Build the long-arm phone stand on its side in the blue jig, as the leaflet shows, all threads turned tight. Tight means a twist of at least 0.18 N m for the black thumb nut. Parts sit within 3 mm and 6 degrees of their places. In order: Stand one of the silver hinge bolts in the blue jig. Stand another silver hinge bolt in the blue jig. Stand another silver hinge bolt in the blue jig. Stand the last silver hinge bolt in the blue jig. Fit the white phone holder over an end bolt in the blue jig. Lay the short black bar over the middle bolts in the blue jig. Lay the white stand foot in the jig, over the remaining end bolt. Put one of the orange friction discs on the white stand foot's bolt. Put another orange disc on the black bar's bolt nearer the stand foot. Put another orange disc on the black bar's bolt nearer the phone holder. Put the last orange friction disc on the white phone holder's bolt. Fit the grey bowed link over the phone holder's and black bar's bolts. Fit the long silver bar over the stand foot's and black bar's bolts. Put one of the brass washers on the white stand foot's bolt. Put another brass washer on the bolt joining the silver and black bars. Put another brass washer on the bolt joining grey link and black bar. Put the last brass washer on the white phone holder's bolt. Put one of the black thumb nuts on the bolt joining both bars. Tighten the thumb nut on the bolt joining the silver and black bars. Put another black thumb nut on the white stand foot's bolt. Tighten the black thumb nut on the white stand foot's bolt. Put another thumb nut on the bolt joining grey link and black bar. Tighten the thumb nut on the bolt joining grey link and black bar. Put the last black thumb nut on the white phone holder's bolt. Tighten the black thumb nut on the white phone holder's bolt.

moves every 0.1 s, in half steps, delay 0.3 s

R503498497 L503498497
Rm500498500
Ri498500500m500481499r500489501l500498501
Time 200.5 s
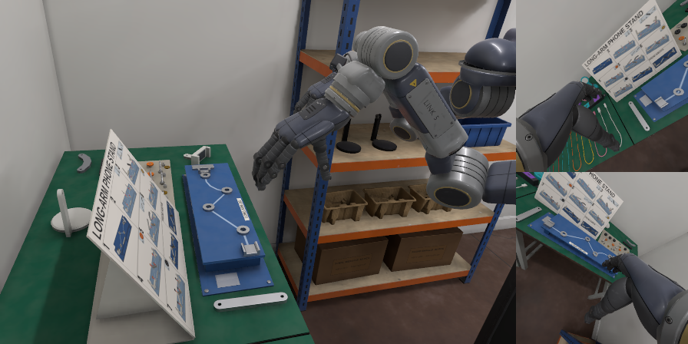C528 R548588495500600500402500481096t515488623i521606624m504606625r487607622l472604602e623592520 L519574387500600500598500519096t515512623i521394624m504394625r487393622l472396602e598577401

R503498500i496500500m500456485r500458494l502476507 L503500500
Ri495500500m502445462r502437467l506446496
Rm502458456r503449447l507439468
Ri498500500m502482469r502476456l505461455
Rr501496479l501489465
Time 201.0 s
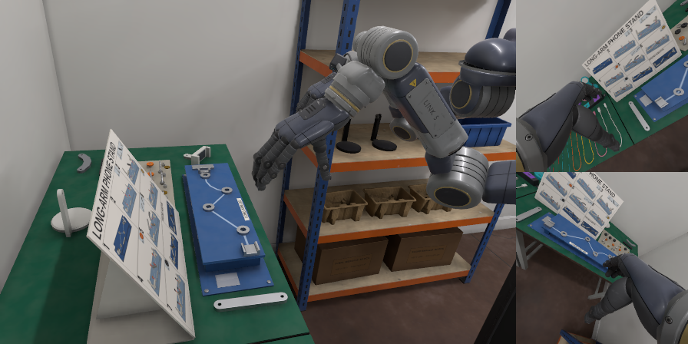C528 R548588495500600500402500481081t515488623i517606624m504562610r488563614l474577609e623592520 L519574387500600500598500519096t515512623i521394624m504394625r487393622l472396602e598577401

Rm500499494l500501483
Rm500500495r500500498
Rr500501496l501500497 L503496497
L500492492500498503500
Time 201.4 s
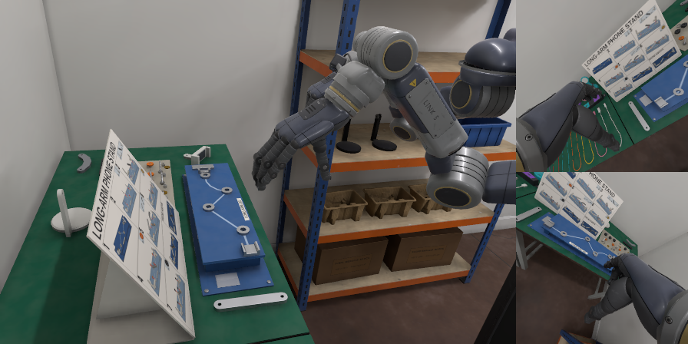C528 R548588495500600500402500481072t515488623i516605624m506544578r490539570l478539563e623592520 L519574388500600500598500519096t515512623i521394624m504394625r487393622l472396602e598577401

Rr500500498 L495486482502496507500e489500488
Rr500500499 L490478472503496508500e483502480
L485470463503494511500e477500471
L482462454502492515500e473498465
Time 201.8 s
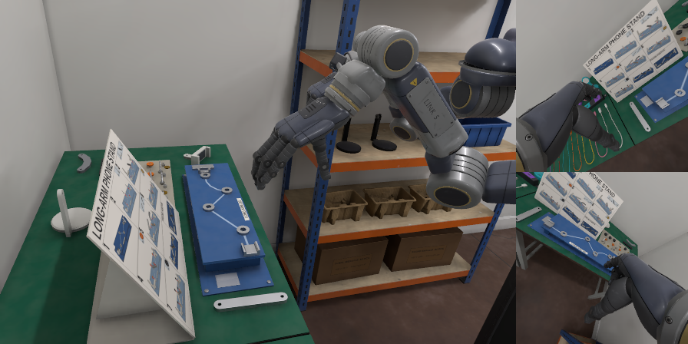C528 R548588495500600500402500481072t515488623i516605624m506544574r490540567l479539560e623592520 L519573387499600500598501520096t515512623i521394624m504394625r487393622l472396602e598577401

L481454446502492518500e471500458
L481448437503490521500e466498448
L482442430503490524500e464498438
L483438426501490525500e466502430
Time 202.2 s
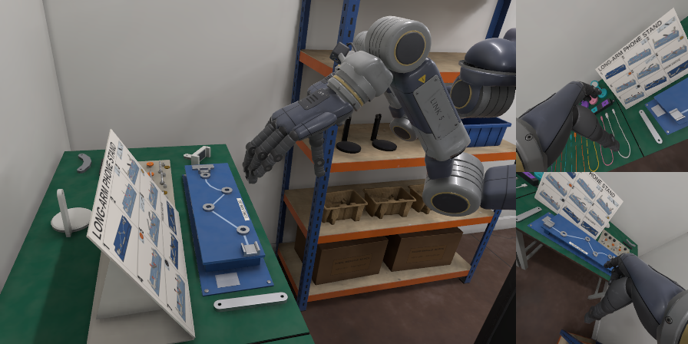C528 R548588495500600500402500481072t515488623i516605624m506544574r490540566l479539560e623592520 L514564376487599502596512526096t515512623i521394624m504394625r487393622l472396602e591577392

L487436421499490526500e467498422
L494434420497490524500e471498415
L500436419494492524500e475498405
L504440420493494523500e483500399
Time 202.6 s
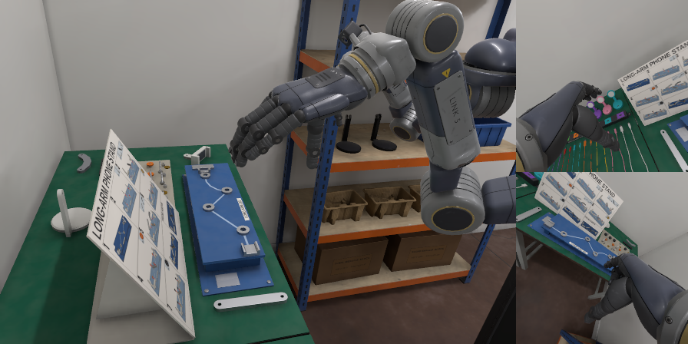C528 R548588495500600500402500481072t515488623i516605624m506544574r490540566l479539560e623592520 L509552362471596501591527533096t515512623i521394624m504394625r487393622l472396602e586577381

L507446423491494522500e490498394
L512454427491496519500e498496391
L518466432489498515500e508496389
L521476435488498511500e519498388
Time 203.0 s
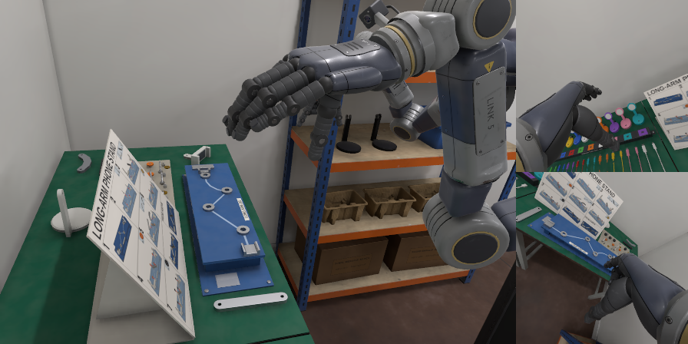C528 R548588495500600500402500481072t515488623i516605624m506544574r490540566l479539560e623592520 L508538345455589494582544536096t515512623i521394624m504394625r487393622l472396602e580577360

L522490439486498506500e529498389
L524504443487500502500e538498395
L525518445490500496500e546496401
L527530446493500493500e554494404
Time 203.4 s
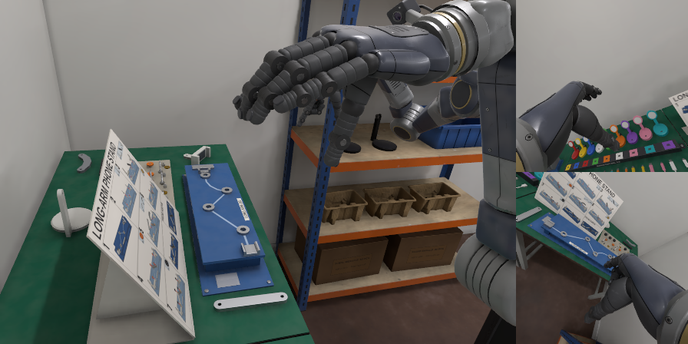C528 R548588495500600500402500481072t515488623i516605624m506544574r490540566l479539560e624592520 L512531328446583483576556532096t515512623i521394624m504394625r487393622l472396602e584576329

L527540449492500490500e559496413
L530550449495498488500e561494423
L533556451498498485500e564494431
L536560454500498482500e565494440
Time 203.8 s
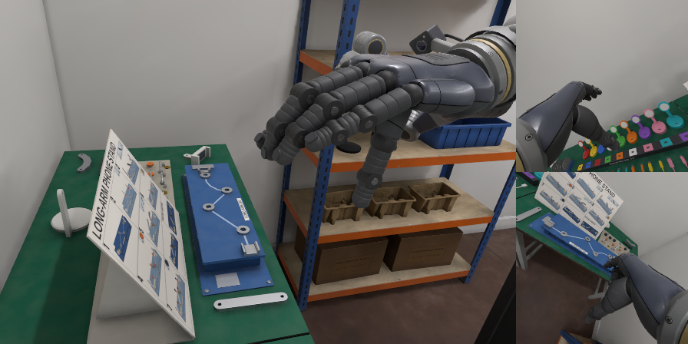C528 R548588495500600500402500481072t515488623i516605624m506544574r490540566l479539560e624592520 L516537318449583477578555529096t515512623i521394624m504394625r487393622l472396602e593575313

L537562458503498481500e567496447
L539560460505496483500e561494456
L538558464505496483500e557494463
L537554471505496483500e551494470
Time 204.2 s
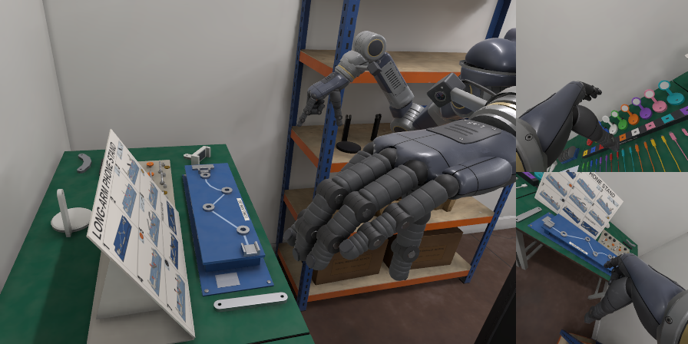C528 R548588495500600500402500481072t515488623i516605624m506544574r490540566l479539560e623592520 L524550307461589475584546529096t515512623i521394624m504394625r487393622l472396602e607574297

L534546474505496486500e544496478
L530538479505496488500e537494482
L525530484505498491500e530498487
L519522490504498493500e522498490
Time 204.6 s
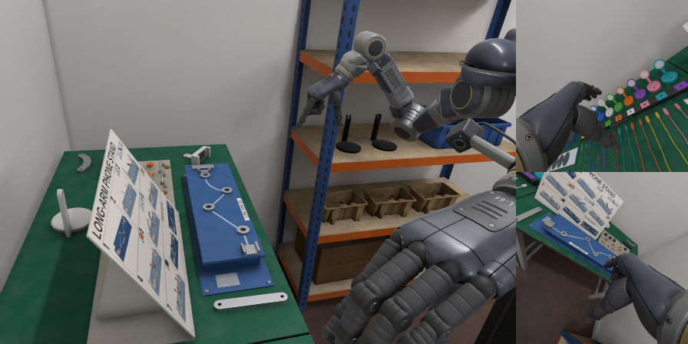C528 R548588495500600500402500481072t515488623i516605624m506544574r490540566l479539560e623592520 L533564299474594478588532534096t515512623i521394624m504394625r487393622l472396602e623573288

L514512494
L505504497
hold
hold
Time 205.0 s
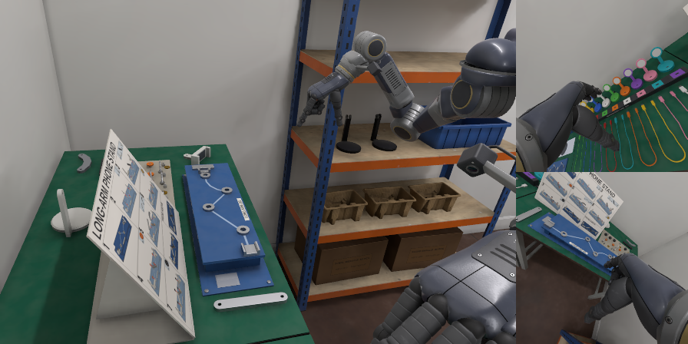C528 R548588495500600500402500481072t515488623i516605624m506544574r490540566l479539560e623592520 L537570297479596480589527536096t515512623i521394624m504394625r487393622l472396602e628572285

L503498500
hold
hold
L503498500
L506496500
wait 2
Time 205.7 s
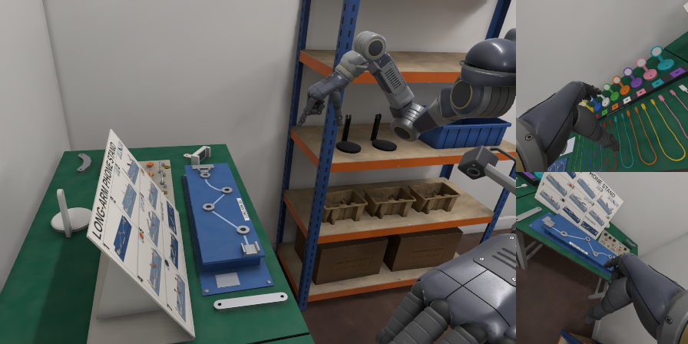C528 R548588495500600500402500481072t515488623i516605624m506544574r490540566l479539560e623592520 L537570297480596480589527536096t515512623i521394624m504394625r487393622l472396602e628573285

hold
L503502500
L512510495501500496500
L533524484502502491500
L558542477505504488500e544540502
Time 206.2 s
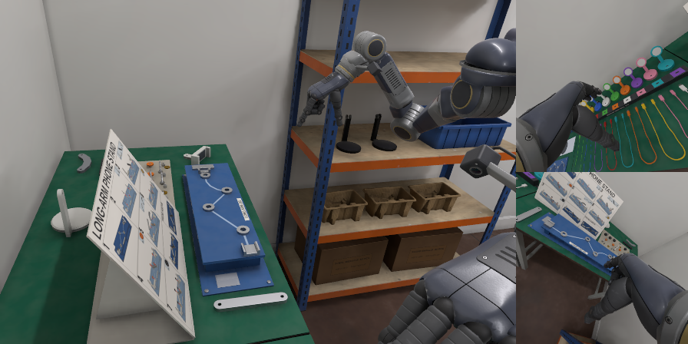C528 R548588495500600500402500481072t515488623i516605624m506544574r490540566l479539560e623592520 L538570297480596480589527536096t515512623i521394624m504394625r487393622l472396602e629572285

L582556471508504485500e559560510
L602566470509506481500e572568516
L615570477512508481500e581572527
L620566489513510482500e580576540
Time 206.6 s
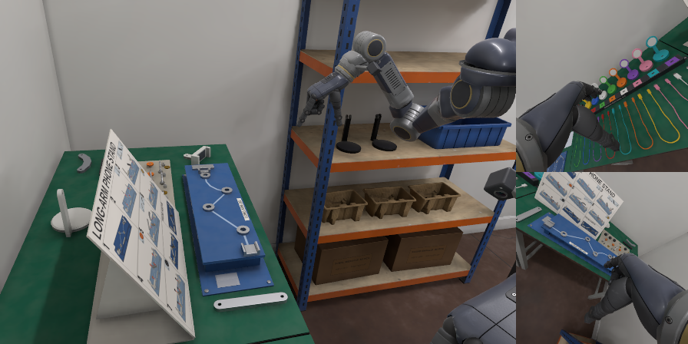C528 R548588495500600500402500481072t515488623i516605624m506544574r490540566l479539560e623592520 L547577293486598483592519535096t515512623i521394624m504394625r487393622l472396602e634577285

L619558499512512487500e575574551
L612550509511512491500e567568560
L599540516511512494500e554560562
L582528520508512497500e541548559
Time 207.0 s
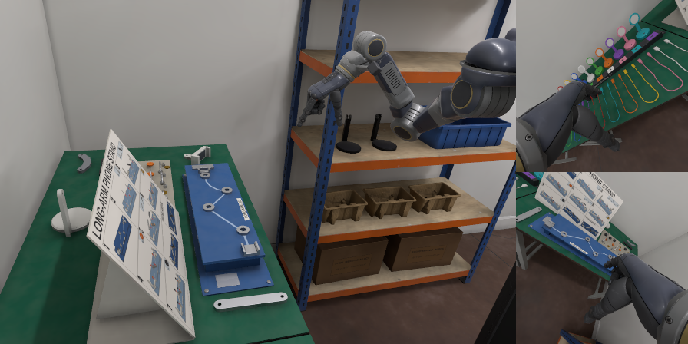C528 R549588495500600500402500481072t515488623i516605624m506544574r490540566l479539560e623592520 L573592290498600492595504530096t515512623i521394624m504394625r487393622l472396602e652594292

L562520521506510500500e528536549
L542512516503506500500e517524534
L523506507
L509502502
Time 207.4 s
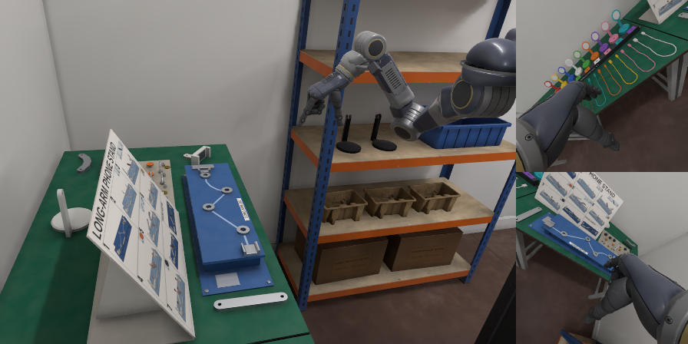C528 R549588495500600500402500481072t515488623i516605624m506544574r490540566l479539560e623592520 L593600294500600499598500521096t515512623i521394624m504394625r487393622l472396602e665608306

hold
hold
hold
B503500500
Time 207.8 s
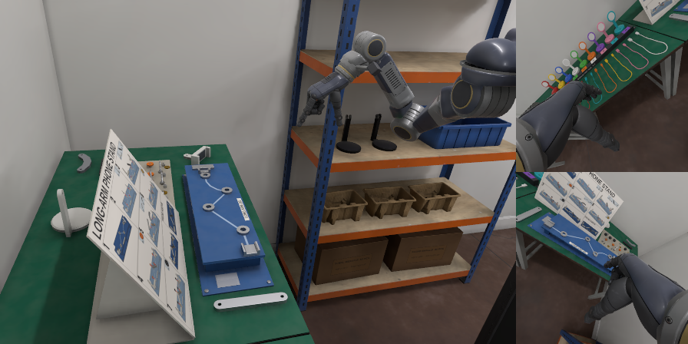C528 R548588495500600500402500481072t515488623i516605624m506544574r490540566l479539560e623592520 L597602295500600500598500520096t515512623i521394624m504394625r487393622l472396602e667611311

B511500502
B522501503
B533501504
B542502506
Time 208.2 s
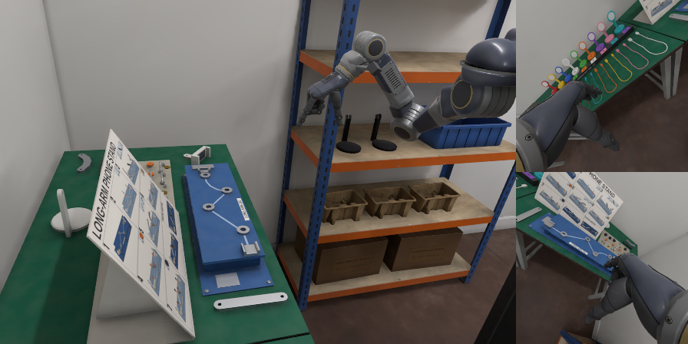C528 R547587495500600500402500481072t515488623i516605624m506544574r490540566l479539560e621592519 L596601295500600500598500520096t515512623i521394624m504394625r487393622l472396602e665611310

B549502507
B554502507
B556502507
B557502508
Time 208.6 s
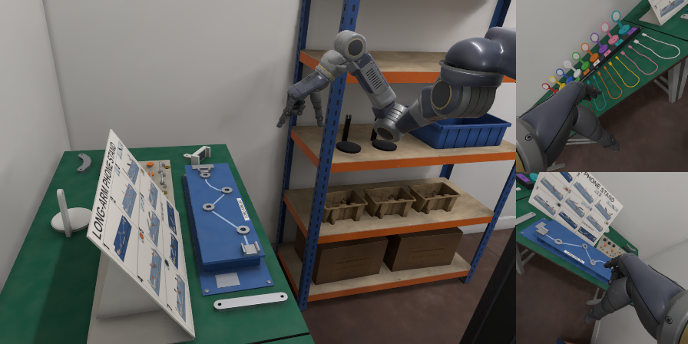C528 R531588489500600500402500479072t515488623i516605624m506544574r490540566l479539560e608592516 L583601291500600500598500521096t515512623i521394624m504394625r487393622l472396602e655611308

B555502508
B551502507
B545502506
B537501505
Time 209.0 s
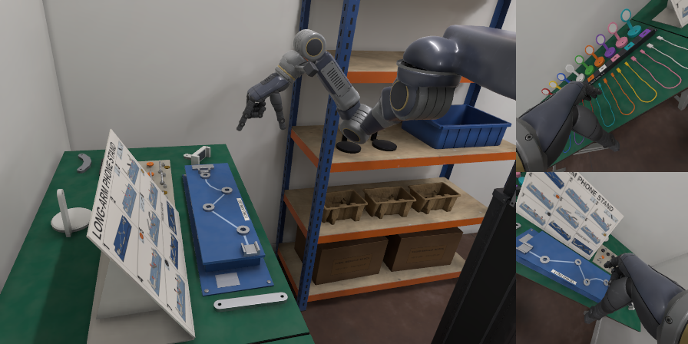C528 R501588479500600500403500476072t515488623i516605624m506544574r490540566l479539560e575592507 L558602282500600500597500524096t515512623i521394624m504394625r487393622l472396602e628611300

L507498501 B527501504
B517501502
B507500501
B501495500
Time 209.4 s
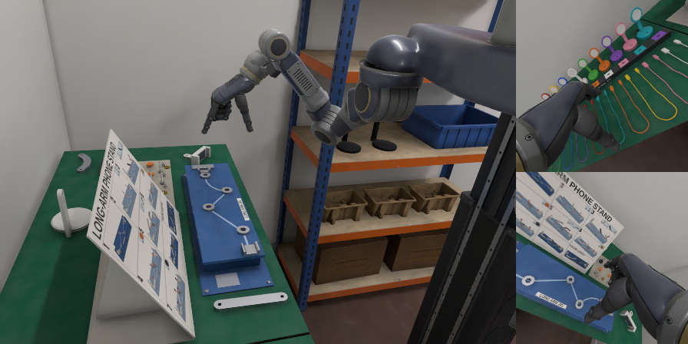C528 R483588472501600500403501475072t515488623i516605624m506544574r490540566l479539560e557592502 L543602276501600500597499525096t515512623i521394624m504394625r487393622l472396602e613611296

B499486500
B500475500
B500465500
B500457500
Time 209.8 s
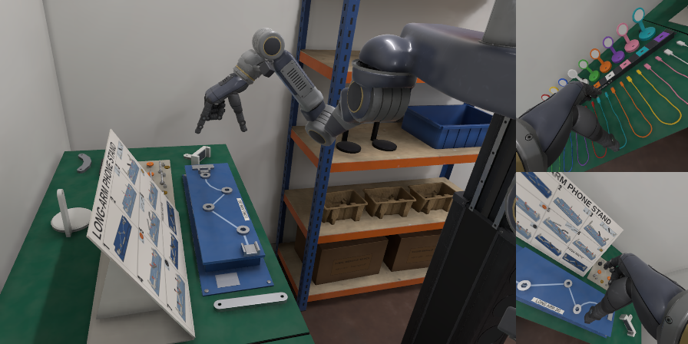C528 R482587473500600500403500475072t515488623i516605624m506544574r490540566l479539560e555592502 L543602276500600500597500526096t515512623i521394624m504394625r487393622l472396602e611611296

B500450500
B501445500
B500440500
B500437501
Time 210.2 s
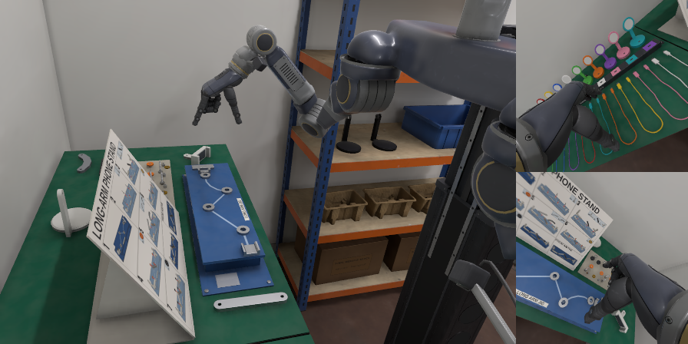C528 R476588492500600500403500475072t515488623i516605624m506544574r490540566l479539560e550592522 L537602296500600500597500525096t515512623i521394624m504394625r487393622l472396602e606611316

B500436501
B500437500
B500439500
B500443500
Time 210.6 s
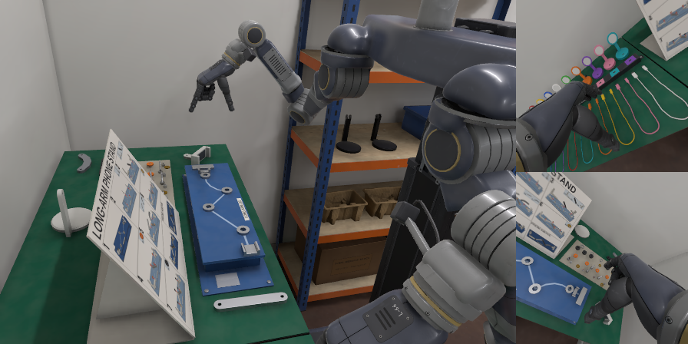C528 R470588515500600500403500475072t515488623i516605624m506544574r490540566l479539560e544592541 L531602319500600500597500526096t515512623i521394624m504394625r487393622l472396602e601611336

B500448500
B500454500
B500461500
B500470500
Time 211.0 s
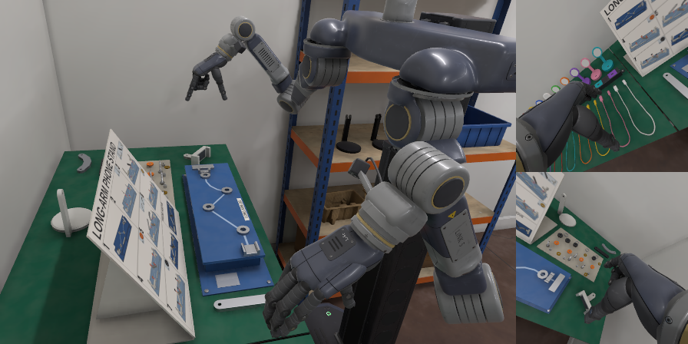C528 R463588542500600500403500475072t515488623i516605624m506544574r490540566l479539560e537592568 L524601346500600500597500526096t515512623i521394624m504394625r487393622l472396602e594611362

B500480500
B500491500
hold
hold
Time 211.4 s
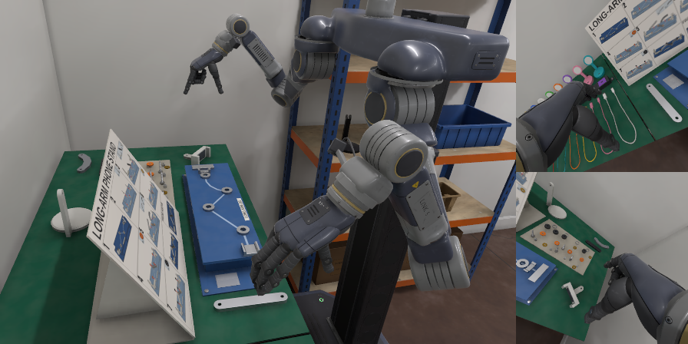C528 R459588558500600500403500475072t515488623i516605624m506544574r490540566l479539560e533592585 L520601361500600499597500526096t515512623i521394624m504394625r487393622l472396602e590611379

hold
hold
hold
hold
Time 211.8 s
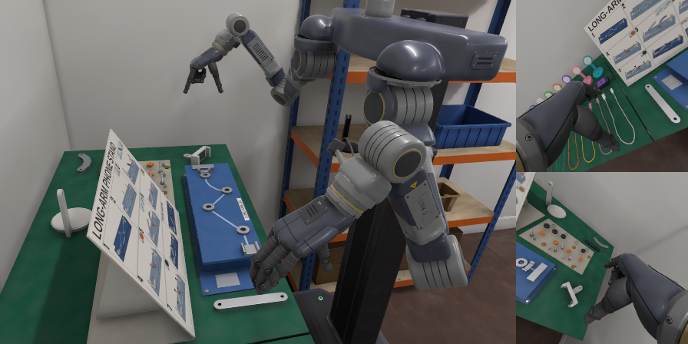C528 R459588557500600500403500475072t515488623i516605624m506544574r490540566l479539560e532592587 L520602361500600500597500526096t515512623i521394624m504394625r487393622l472396602e589611381

hold
hold
R497498479500496500500t500505501i500496501
R492500458500494500500t500512501i500489501
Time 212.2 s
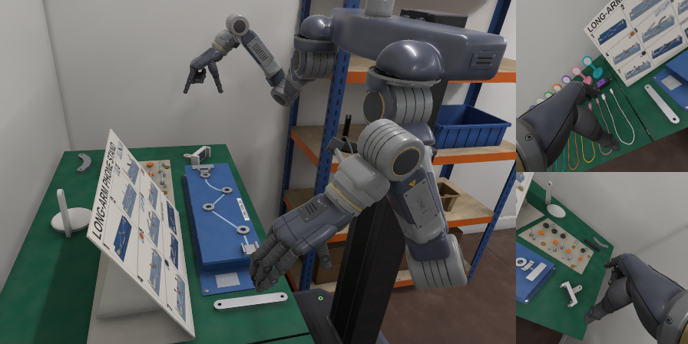C528 R459588558500600500403500475072t515488623i516605624m506544574r490540566l479539560e532592587 L520602362500600500597500526096t515512623i521394624m504394625r487393622l472396602e589611381

R487502437500490500500t500512501i500489501
R483506420500488500500t500513500i500486500
R479510406500486500500t500512500i500487500
R478514399499484501500t500513500i500487500e445494483
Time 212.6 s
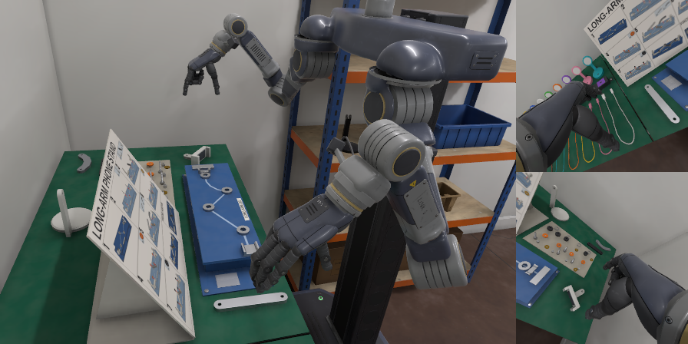C528 R458588552500600500404500472060t515496624i516597625m506544574r490540566l479539560e530592587 L520602362500600500597500526096t515512623i521394624m504394625r487393622l472396602e589611381

R479518398499484501500t500513500i500487500
R481524402499484501500t500512500i500488500
R479532403500484500500t500510500i500488500
R478538405500484500500t500509500i500489500
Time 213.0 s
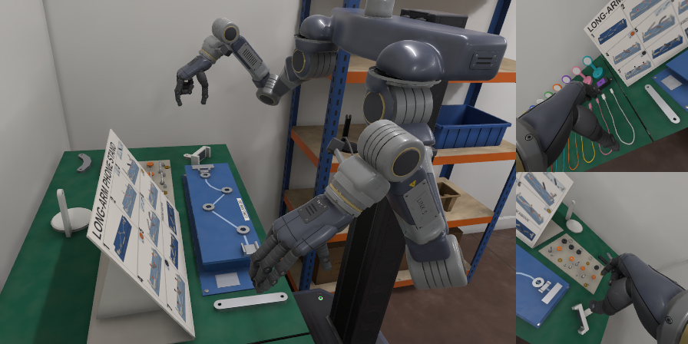C528 R453591530501600500408501461037t515511624i516581625m506544574r490540566l479539560e518591584 L520602362500600500597500526096t515512623i521394624m504394625r487393622l472396602e589611381

R481544408499484501500t500509500i500490500e461510462
R482550412499486501500t500510500i499496500e468512463
R483558417499486501500t500504500i500496500e475518462
R483566423499484501500t500504500i500498500
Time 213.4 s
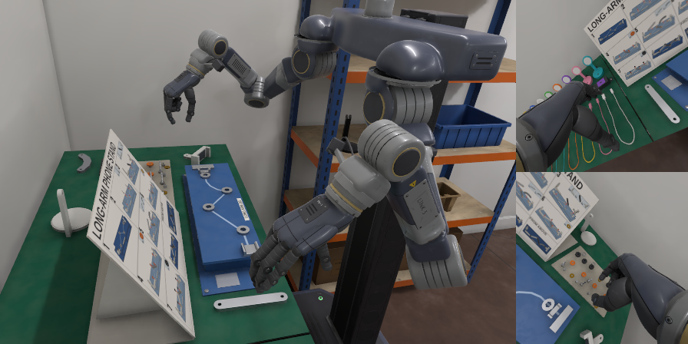C528 R447600506501600500414501448015t515525624i516565625m506544574r490540566l479539560e504593574 L520602362500600500597500526096t515512623i521394624m504394625r487393622l472396602e589611382

R485574433499484501500t500505498i501493498m500500499r500500499l500500499
R487580440499484501500t500502500i500499500m501500500
R489582452500486503500m500500501
R493576466500488503500m500500501e509524481
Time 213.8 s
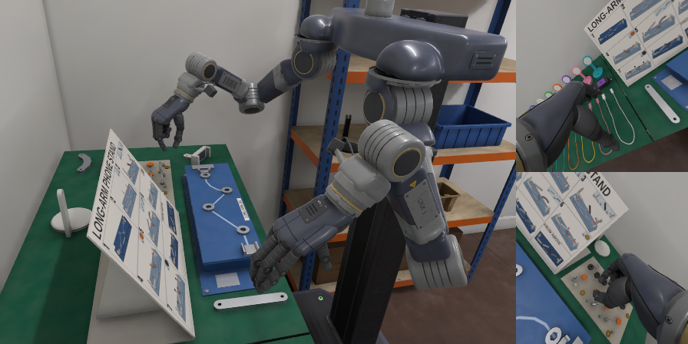C528 R443613490501600500420501440007t515530625i516562625m506544574r490540566l479539560e500596567 L520602362500600500597500526096t515512623i521394624m504394625r487393622l472396602e589611382

R496562478499490501500e509516490
R498546487499492501500r500500501l500500501
R501526493
hold
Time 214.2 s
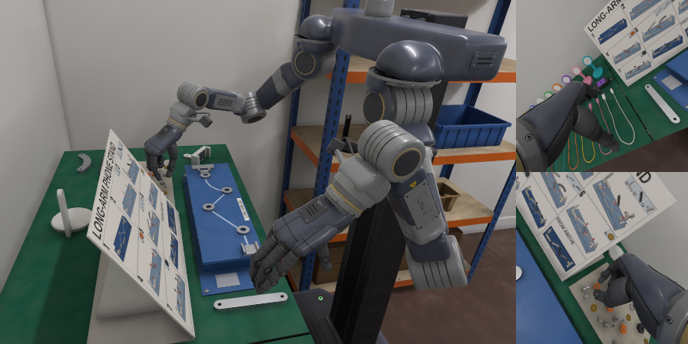C528 R441632480500600501428500431006t515532625i516561625m506544575r490540566l479539559e501602560 L520602362500600500597500526096t515512623i521394624m504394625r487393622l472396602e589611381

R501498501
hold
hold
hold
R503498503
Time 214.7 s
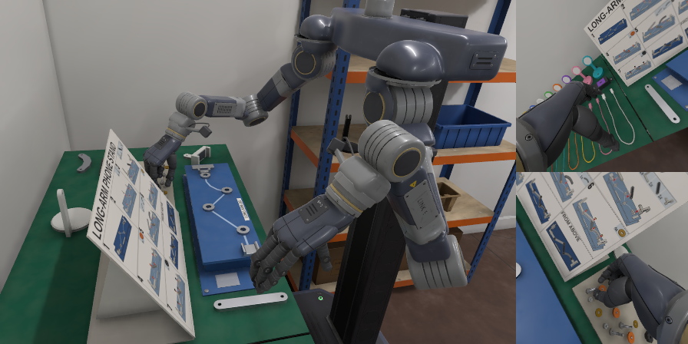C528 R441635479499600500429500430006t515532625i516561625m506544575r490540567l479539560e502604560 L520602362500600500597500526096t515512623i521394624m504394625r487393622l472396602e589611382

R503496503
hold
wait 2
R499512504
R497522506499500499500
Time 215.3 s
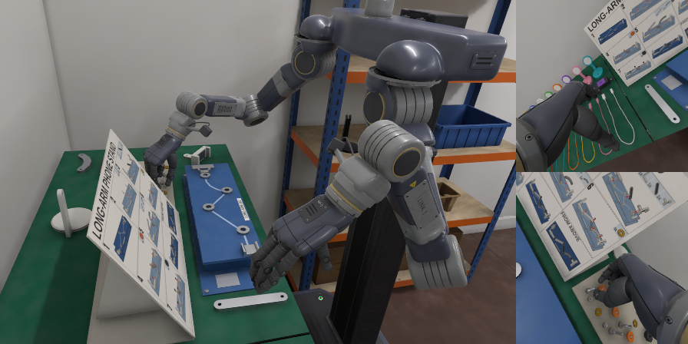C528 R441635479499600500429500430006t515532625i516561625m506544575r490540567l479539560e502604560 L520602362500600500597500526096t515512623i521394624m504394625r487393622l472396602e589611382

R499524504
R500522503
R501516501
R501510501
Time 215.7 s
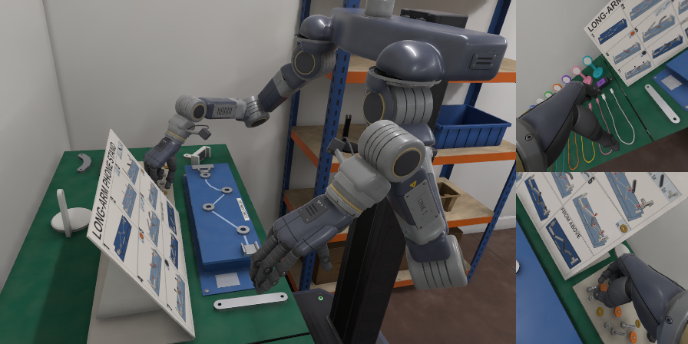C528 R440638479500600500429500430006t515532625i516561625m506544575r490540567l479539560e503605560 L520602362500600500597500526096t515512623i521394624m504394625r487393622l472396602e589611382

hold
hold
Rt500505500i500496500
Ri500495500
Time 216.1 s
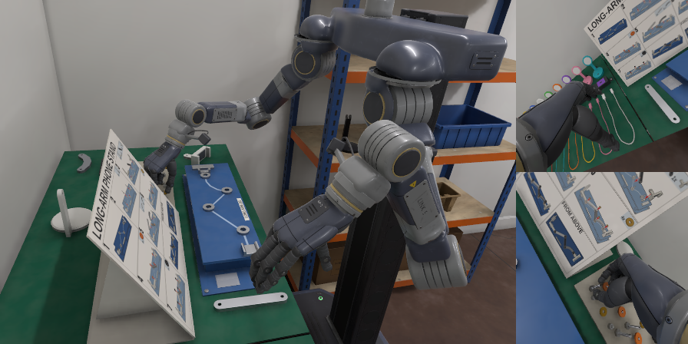C528 R440641480500600500429500430006t515532625i516561625m506544575r490540567l479539560e505606559 L520602362500600500597500526096t515512623i521394624m504394625r487393622l472396602e589611382

Rt500505500i501495500
Rt500505500i501494500
Rt500505500i501495500
R501500501t500502500i500497500
Rt500505498i500495498m500500498r500500498l500500499
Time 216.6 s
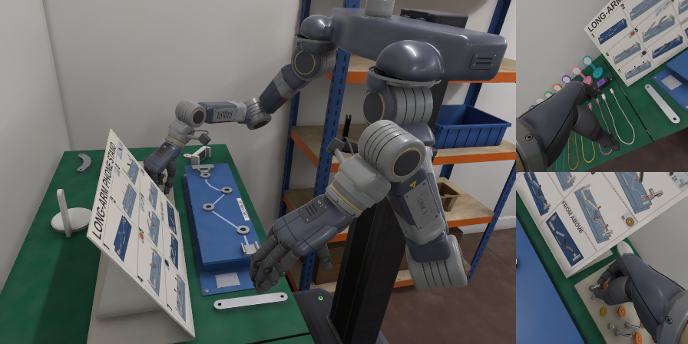C528 R440641480500600500429500430000t515537625i516557626m506544575r490540567l479539560e505606559 L520602362500600500597500526096t515512623i521394624m504394625r487393622l472396602e589611382

Rm500500497r500500497l501500497
Rt500508498i501492498m500500497
Rm500500497r500500497l501500497
hold
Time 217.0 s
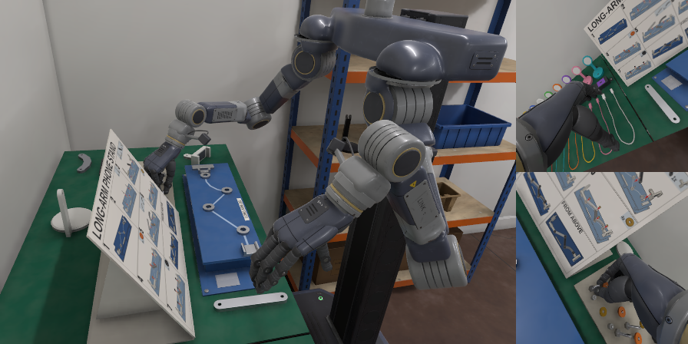C528 R440641480500600500429500430000t515538625i516555626m506544574r490540566l478539559e505606559 L520602362500600500597500526096t515512623i521394624m504394625r487393622l472396602e589611382

Rt501507498m500500497r500501498l500501498
hold
R501498501
R501484501
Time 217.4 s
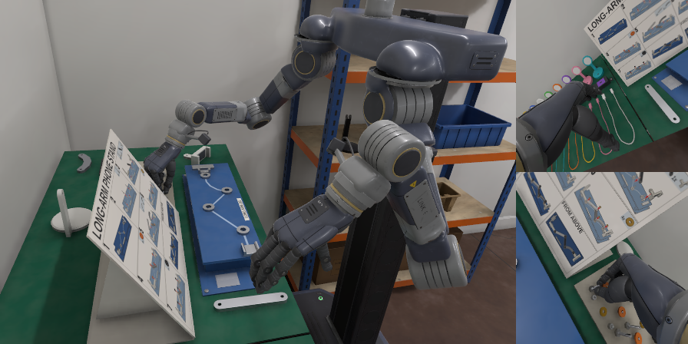C528 R440641479500600499429500430000t515538625i516554626m506544570r490540562l479539556e505606559 L520602362500600500597500526096t515512623i521394624m504394625r487393622l472396602e589611382

R503466500500498500500
R507446495500492500500
R519430488500486500500e468468509
R540428474500480500500e466466505
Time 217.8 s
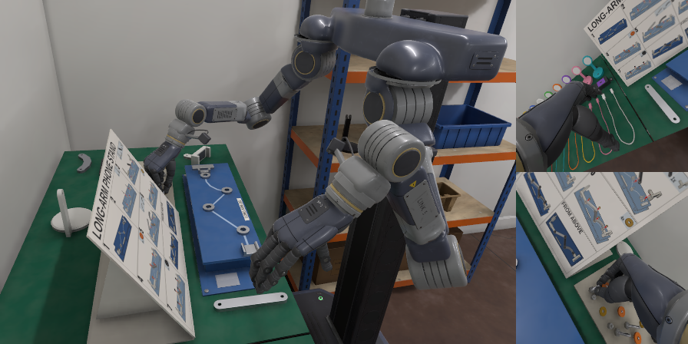C528 R440640480500600500429500430000t515538625i516554626m506544568r490541561l479540555e504606559 L520602362500600500597500526096t515512623i521394624m504394625r487393622l472396602e589611382

R561434458500474500500
R575448449500474500500
R582460445500474500500
R585472442500474500500
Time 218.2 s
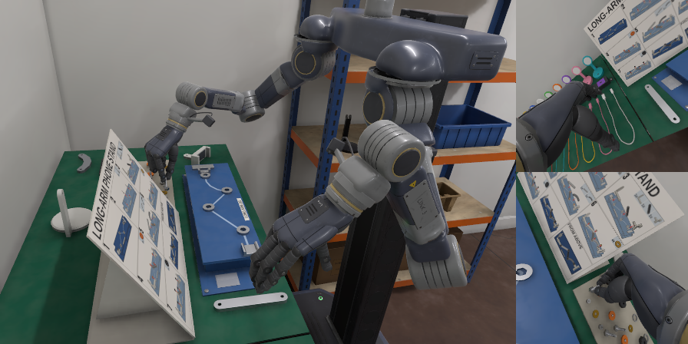C528 R446624475500600500438500421000t514538625i516554626m506544568r490541561l479540555e497599560 L520602362500600500597500526096t515512623i521394624m504394625r487393622l472396602e589611382

R586480440500474500500e471490469
R589486440499474499500e471488463
R589490440499474499500
R587496441500474500500
